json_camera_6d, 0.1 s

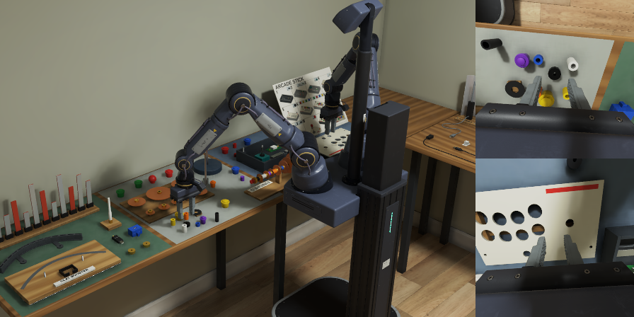R 435 -131 3208, -1 90 43, -73 29 -62, 30. L -195 207 2578, -1 90 43, -73 29 -61, 44. Base. Camera 1372, 0 -90 -44
{"right": {"position": [0.435, -0.131, 3.208], "rotation": [0.681, 0.322, -0.658, -0.732, 0.289, -0.617], "gripper": 0.030}, "left": {"position": [-0.195, 0.207, 2.578], "rotation": [0.679, 0.323, -0.660, -0.734, 0.292, -0.613], "gripper": 0.044}, "base": [0.000, 0.000, 0.000]}

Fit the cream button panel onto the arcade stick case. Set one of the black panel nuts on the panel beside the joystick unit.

{"right": {"position": [0.473, -0.148, 3.242], "rotation": [0.681, 0.323, -0.657, -0.732, 0.291, -0.616], "gripper": 0.030}, "left": {"position": [-0.196, 0.208, 2.578], "rotation": [0.679, 0.323, -0.660, -0.734, 0.292, -0.613], "gripper": 0.044}, "base": [0.000, 0.000, 0.000]}
